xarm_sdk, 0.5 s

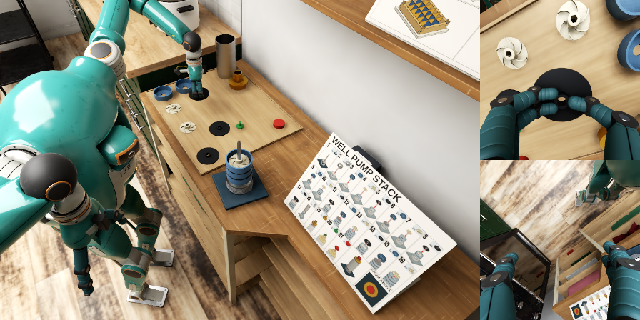R 254 -360 1135, 0 -1 -100, 0 100 -1, 126, tips 0 -75 146, 12 74 147, -12 74 147. L 266 469 899, 1 0 -100, -17 98 0, 13, tips 0 20 130, 12 -11 131, -12 -10 131. Base. Camera 558 -613 1730, -7 66 -75, 99 10 -1
right.set_servo_cartesian([253.6, -359.7, 1135.2, -179.6, 0.0, 179.8])
right.set_gripper_position(850)
right.move_thumb(0.0, -74.9, 145.6)
right.move_index(11.5, 73.6, 146.7)
right.move_middle(-11.5, 73.6, 146.7)
left.set_servo_cartesian([266.2, 469.0, 899.1, 180.0, 0.6, -169.9])
left.set_gripper_position(87)
left.move_thumb(0.0, 19.5, 129.6)
left.move_index(11.5, -10.8, 130.8)
left.move_middle(-11.5, -10.2, 131.1)
base.move(0.0, 0.0, 0.0)

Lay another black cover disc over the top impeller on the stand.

right.set_servo_cartesian([253.9, -359.7, 1135.1, -179.6, 0.0, 179.8])
left.set_servo_cartesian([321.9, 365.7, 949.8, 180.0, 0.5, -184.4])
left.set_gripper_position(0)
left.move_thumb(0.0, 15.5, 128.3)
left.move_index(11.5, -7.0, 128.5)
left.move_middle(-11.5, -6.4, 128.8)
base.move(-0.1, 0.1, 0.0)
